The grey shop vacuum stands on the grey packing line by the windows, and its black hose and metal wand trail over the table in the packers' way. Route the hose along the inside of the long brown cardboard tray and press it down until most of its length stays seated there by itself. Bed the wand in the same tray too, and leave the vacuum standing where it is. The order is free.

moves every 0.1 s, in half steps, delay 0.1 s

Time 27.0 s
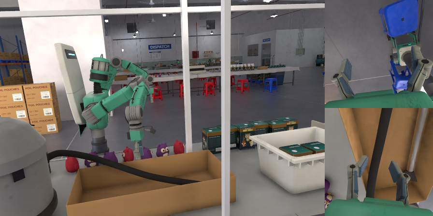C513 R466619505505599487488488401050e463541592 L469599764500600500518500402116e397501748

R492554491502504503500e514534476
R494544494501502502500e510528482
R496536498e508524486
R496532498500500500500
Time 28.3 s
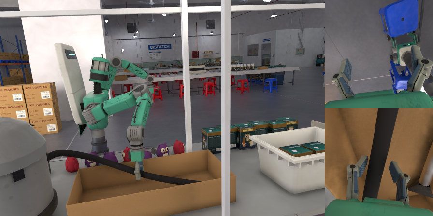C513 R465642501501600490487490401050e468552583 L469599764500600500518500402116e397501748

hold
R497496502499500498460
R497496502499500498474
R497494499500500500500
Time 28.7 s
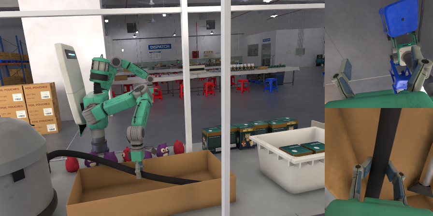C513 R465642501502599490486490401025e467552584 L469599764500600500518500402116e397501748

R497494499
hold
hold
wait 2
R493510492502496503500e506520490
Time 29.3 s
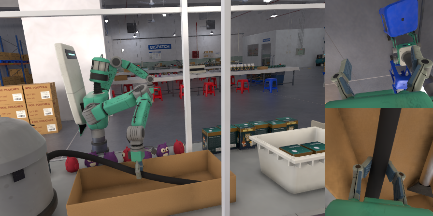C513 R465642501502599490486490401025e467552583 L469599764500600500518500402116e397501748

R491524484503494505500e506530475
R491530484503494505500e505530474
R491530489503494505500e504528479
R495530496e504528484
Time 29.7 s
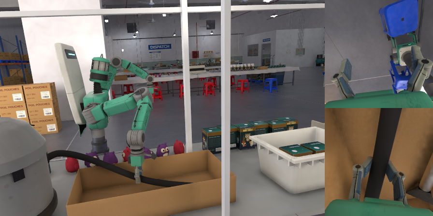C513 R463648498499600492489492401025e468556580 L469599764500600500518500402116e397501748

R496532500502496503500e505526488
R499532503502496503500e505526492
R502532503502496503500
R504522502
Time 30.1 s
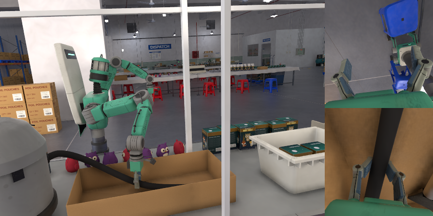C513 R462654498497600493491492401025e469560577 L468599764500600500518500402116e397501748

R505510501502498503500
R503506501
hold
R501504502
R502496503
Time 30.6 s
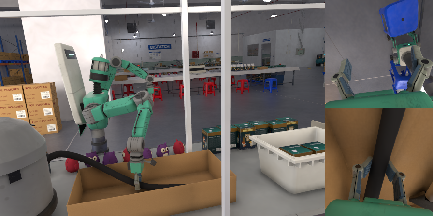C513 R462655498497600493492493401025e469561576 L468599764500600500518500402116e397501748

R506490506503498505500
R506484506
R504484507503498505524
R501490506
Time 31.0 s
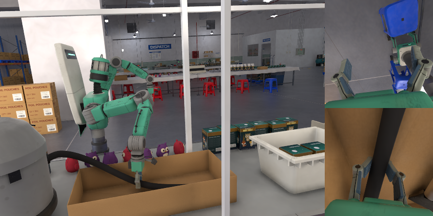C513 R463653499496600494492493401025e469560577 L469599764500600500518500402116e397501748

R499494503
hold
hold
hold
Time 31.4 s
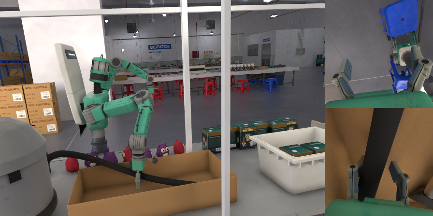C513 R463652499495600495493494400050e469560578 L469599763500600500518500402116e397501748

R498490504
R498472504e502496511
R500450504
R500428504
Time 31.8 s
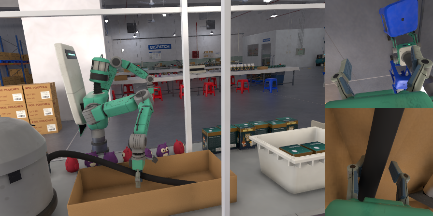C513 R463650499494600495493494400050e469559579 L469599763500600500518500402116e397501748

R497412506e492462521
R495406508e491464524
R499408510e490464522
R496414516500498500500e487460526
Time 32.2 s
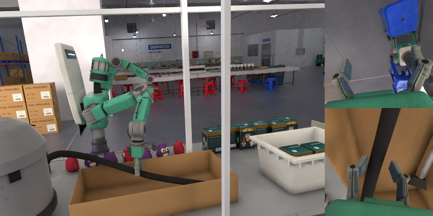C513 R464633501495600494493494400050e467551584 L469599764500600500518500402116e397501748

R492418526499498498500e486458536
R483422547500496496500e483456554
R479426566499496494500e477454571
R475430575498494492500e473456581
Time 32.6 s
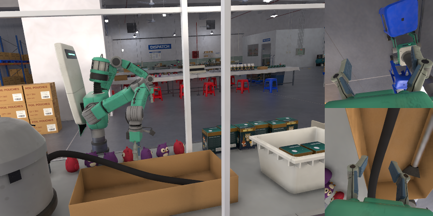C513 R462616507497600494495494400050e463540593 L469599763500600500518500402116e397501748

R472432579498494492500e468458584
R471434577498494492500e464462584
R474440571498494492500e462470578
R480452556499496494500e468480560
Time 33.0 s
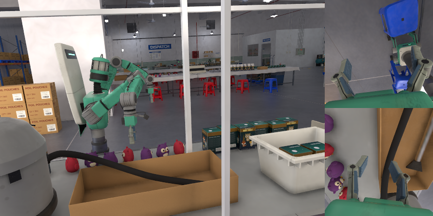C513 R456601523503600491499491400050e455530611 L469599764500600500518500402116e397501748

R486468539e479490540
R493484520502498499500e491496519
hold
R497498499500500500500
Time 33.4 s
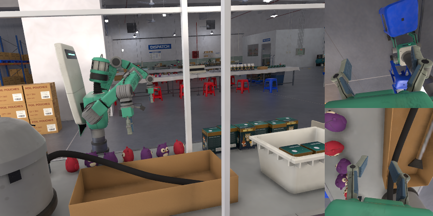C513 R453594532507599491500490400050e450527621 L469599764500600500518500402116e397501748

hold
hold
hold
hold
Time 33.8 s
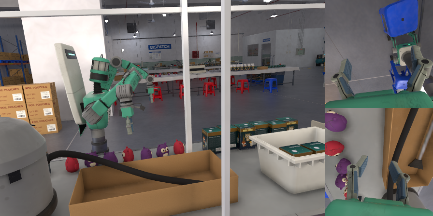C513 R453594532507599490501490400050e450527621 L469599764500600500518500402116e397501748

hold
hold
hold
hold
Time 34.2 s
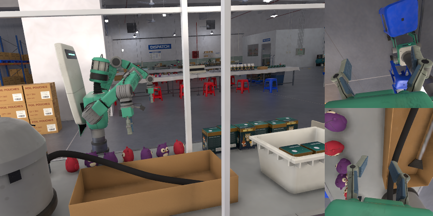C513 R453594532507599491501490400050e450527621 L469599764500600500518500402116e397501748

done
